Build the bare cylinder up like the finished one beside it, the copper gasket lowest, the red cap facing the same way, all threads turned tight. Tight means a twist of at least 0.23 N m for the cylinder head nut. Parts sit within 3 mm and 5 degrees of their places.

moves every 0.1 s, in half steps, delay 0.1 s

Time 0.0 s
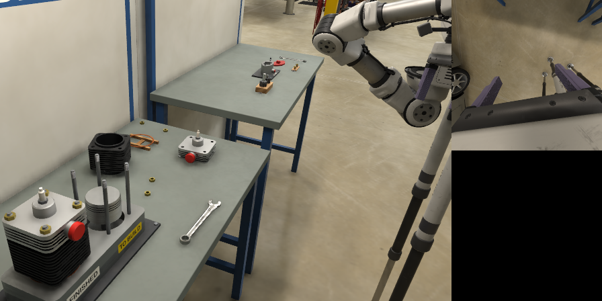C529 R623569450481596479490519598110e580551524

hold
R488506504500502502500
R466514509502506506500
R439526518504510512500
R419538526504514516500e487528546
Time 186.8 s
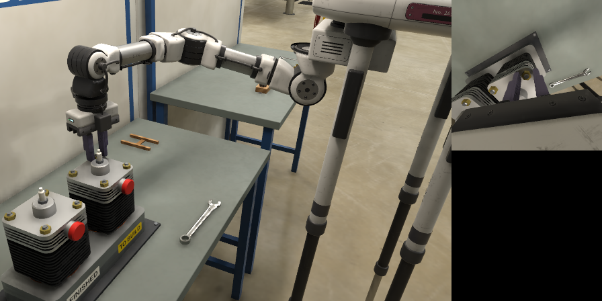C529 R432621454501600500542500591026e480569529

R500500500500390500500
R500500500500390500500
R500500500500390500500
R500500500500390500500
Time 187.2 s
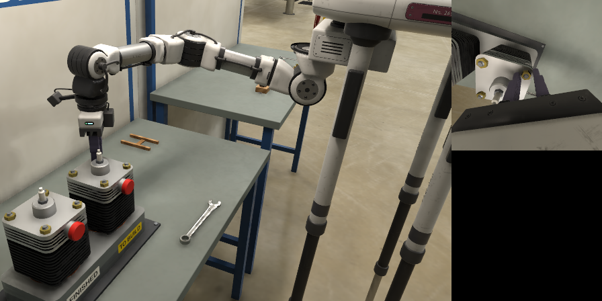C529 R432620454501600500465500594026e480571529

R500500500500390498500
R500500500500390498500
R500500500498390500500
R500500500498392500500
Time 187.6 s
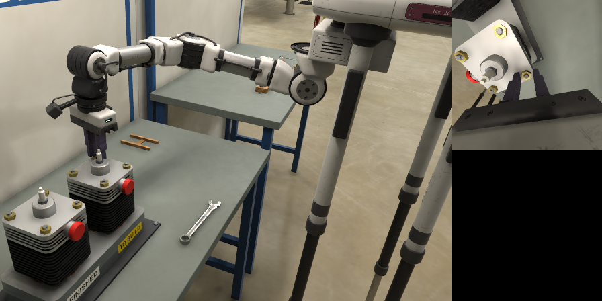C529 R432620454501600500409501541026e480572529

R500500500500398500500
R500500500500434500500
R500500500500474500500
hold
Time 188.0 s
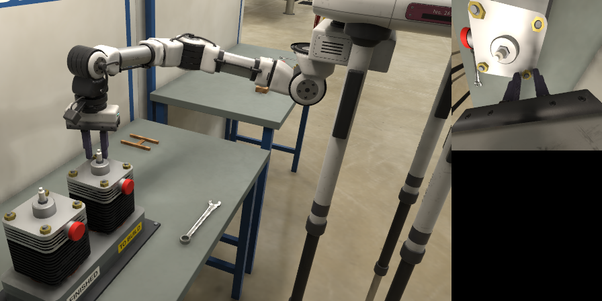C529 R432620454501600500400501494026e479573529

R500500500500500500500
R500500500500500500474
hold
hold
hold
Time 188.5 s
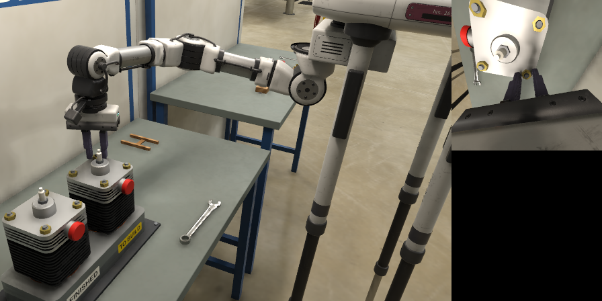C529 R432620454501600500400501494016e479573529

R500500500500508500500
R500500500500548500500e500508502
R500500498500594500500
R500500498500618500500
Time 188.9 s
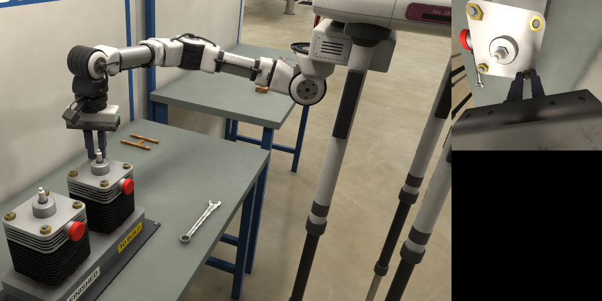C529 R432621454501600500401501516016e479574529

R500500500500622500500
R498500500500622500500
R498500500500622500500
R498500500500622500500
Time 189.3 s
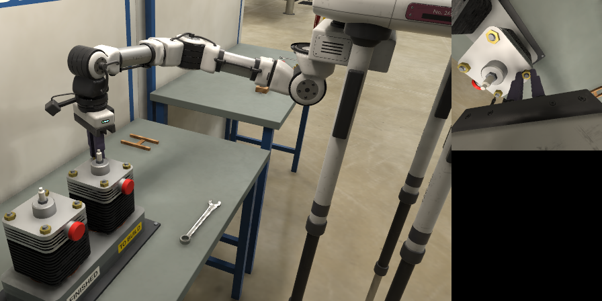C529 R432621454501600500448501586016e480572530

R498500500502622500500
R498500500502622500500
R498500502502622500500
R498500502502622500500
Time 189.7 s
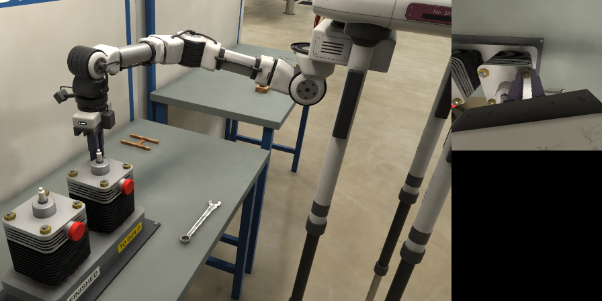C529 R432621454501600500532500595016e480570529

R498500502502618500500
R498500504502598500500
R498500504502574500500
R498500504502554500500
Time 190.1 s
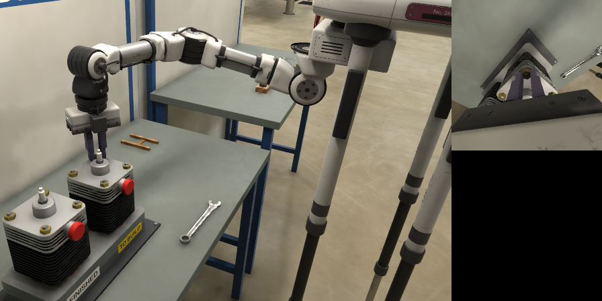C529 R432621453501600499588500547016e481568529

R498500504502544500500
R500500504502536500500
R500500504502528500500
R500500504502520500500
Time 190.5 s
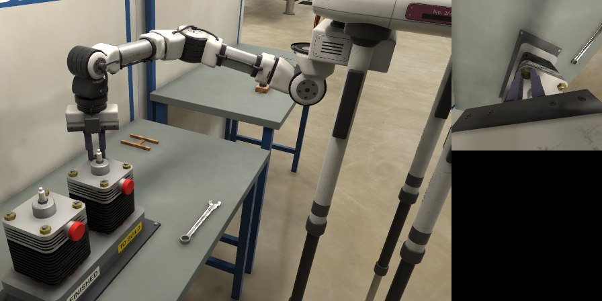C529 R432621453501600500598499522016e481567529

R500500504500514500500
R500500504500510500500
R500500504502508500500
R500500504502510498500
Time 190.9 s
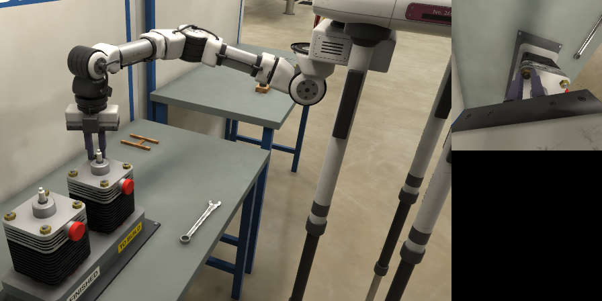C529 R432621453500600499599500513016e481566529

hold
R500500504500506500500
hold
hold
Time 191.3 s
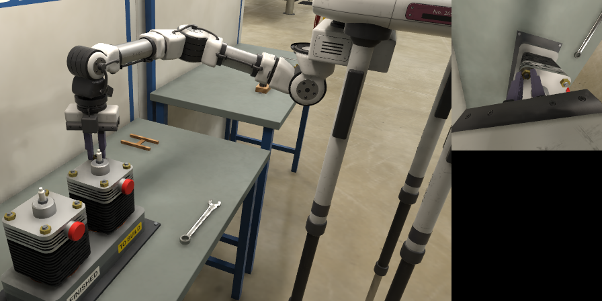C529 R432621453501600500600499510016e481566529

R500500500500500500500
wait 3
R500500502500500500516
hold
hold
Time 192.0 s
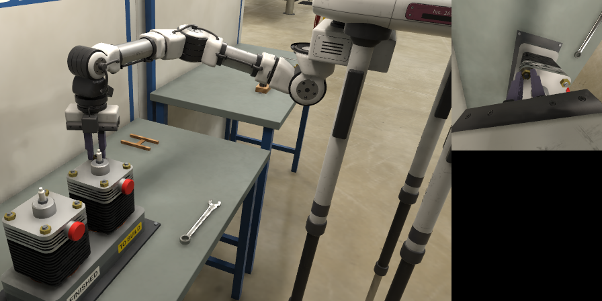C529 R432621453501600499599499510017e481566529

R500500500
hold
hold
hold
R498478498502498500500
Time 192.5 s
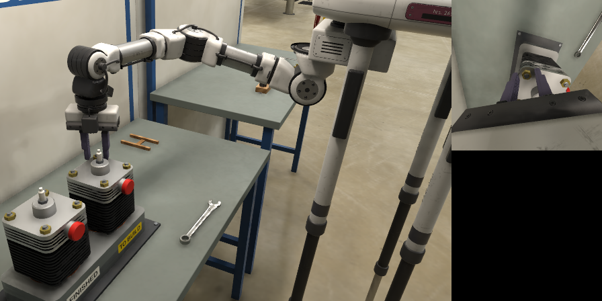C529 R432621453501600499600499510032e481566529

R495458492502488500500
R488456471500458500500
R482472450500428500500
R476486440500410500500
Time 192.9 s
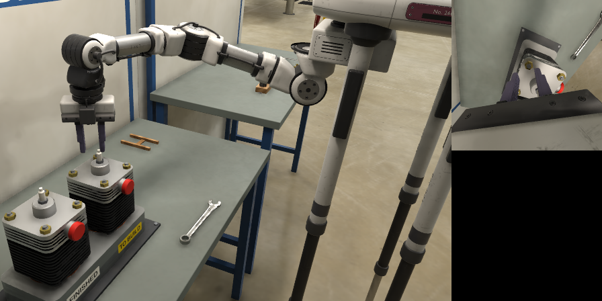C529 R430613448501600500593499537032e481564521

R477494438500408500500
R478506446500414500500
R483520457500426500500
R488532471500446502500
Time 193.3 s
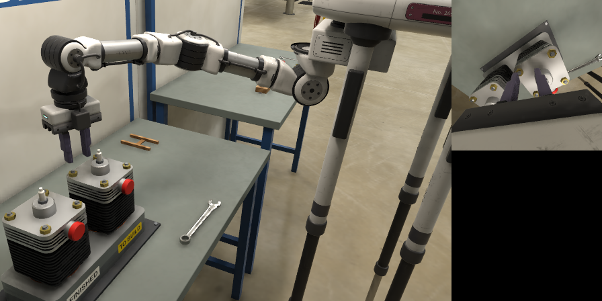C529 R425614437502600500556499583032e481568506

R491536481500466502500
R495530492500482502500
R498522496
R500512500
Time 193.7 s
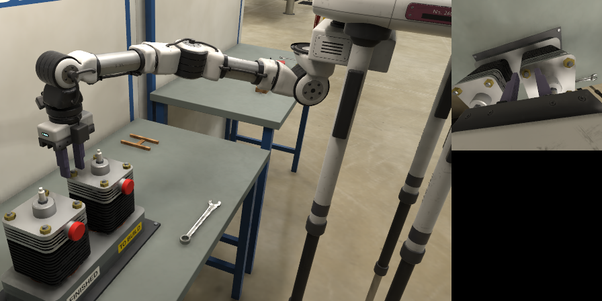C529 R424620434501600500541499591032e481571503

hold
hold
R500500500500500500468
hold
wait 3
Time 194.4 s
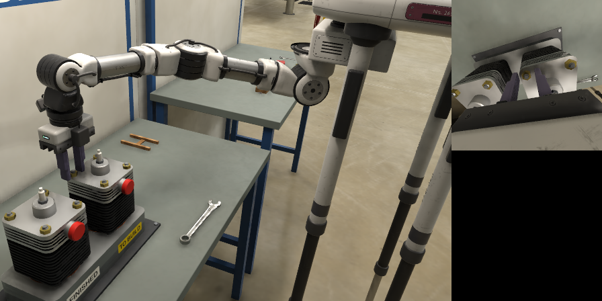C529 R424621434501600500541499591030e481571503

hold
hold
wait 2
R500498502500508498500
R500498502500516500500
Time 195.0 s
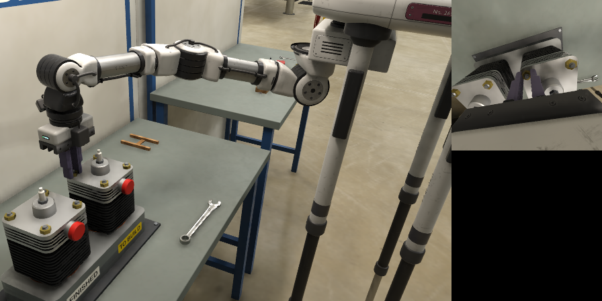C529 R424621434501600500541500591016e481571503

R500498502500520500500
R500498502500522500500
R500498502500518500500
R500498502502512500500
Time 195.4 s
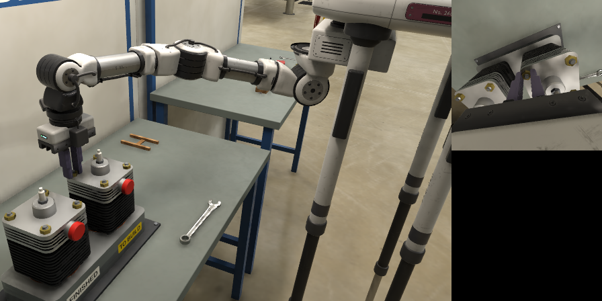C529 R424621434501600500552500586016e481571504

R500498502502508500500
R500498502500508500500
R500498502500510500500
hold
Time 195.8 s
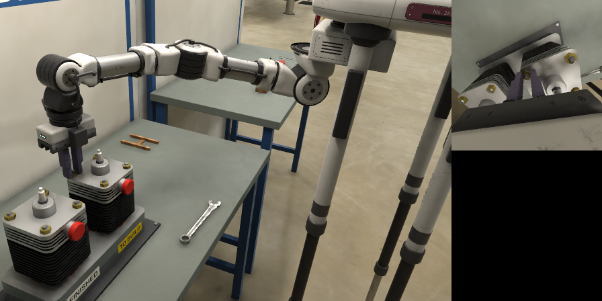C529 R424621434501600499555500584016e481571504

hold
R500498502502506500516
hold
hold
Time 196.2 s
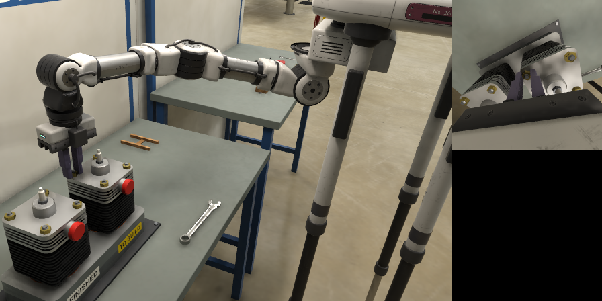C529 R424621434501600500557500582019e481571504

R500500500500502500500
hold
hold
hold
R502478500500500500513
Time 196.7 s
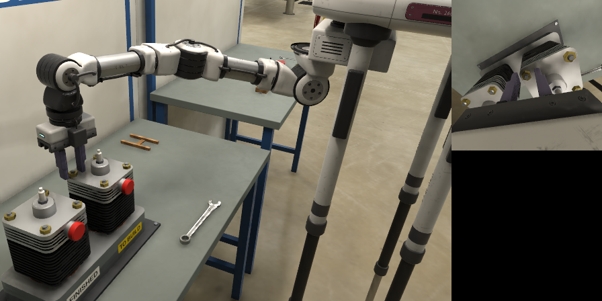C529 R424621434501600500558499582032e481571503

R502452500
R506424504
R513414515
R535428539
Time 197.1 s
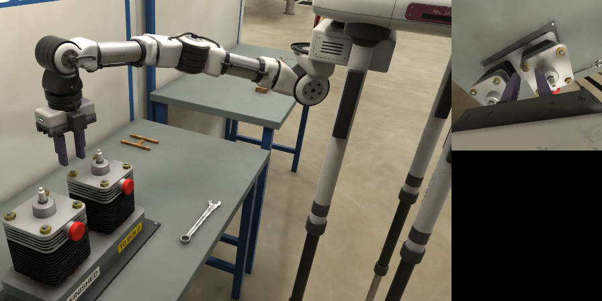C529 R426607436501600500558500582043e483564504

R555452562
R568470577
R572476580
R572478580
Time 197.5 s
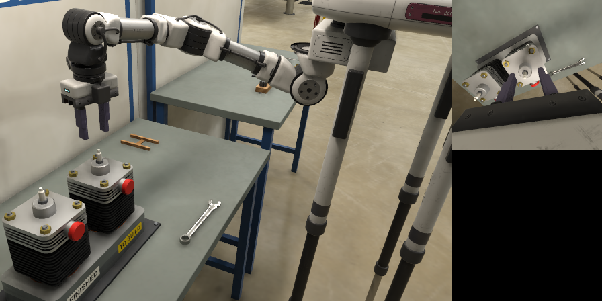C529 R438599450500600500558500582045e483558526

R572476580
R572476580e525488598
R572478578
R570480576
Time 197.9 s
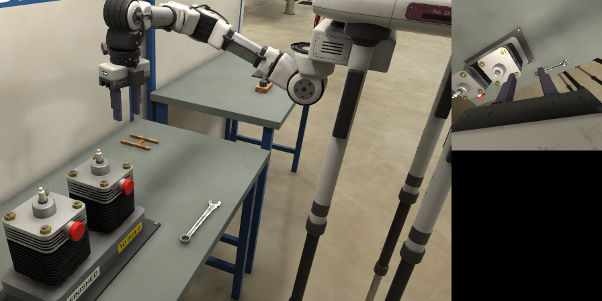C529 R451595464499600500558500582045e487555542

R567480571
R558482561
R544486550
R530490532
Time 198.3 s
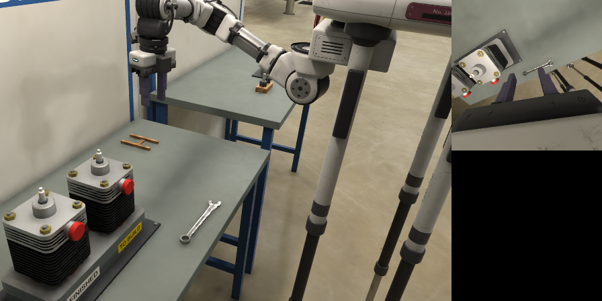C529 R465591479499600500558500582045e496552561

R518494521
R509498509500500498500
hold
R500500500
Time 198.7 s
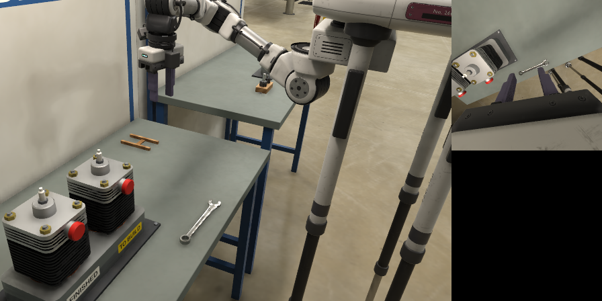C529 R467590481500600500558500582045e497551564

hold
hold
hold
hold
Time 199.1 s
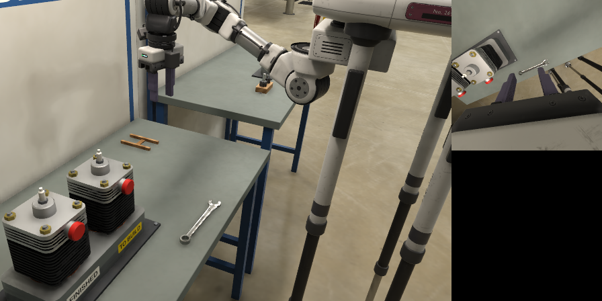C529 R467590481500600500558500582045e497551564

hold
hold
hold
hold
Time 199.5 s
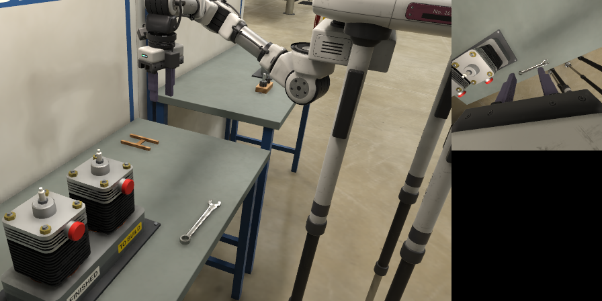C529 R467590481500600500558500582045e497551564

done
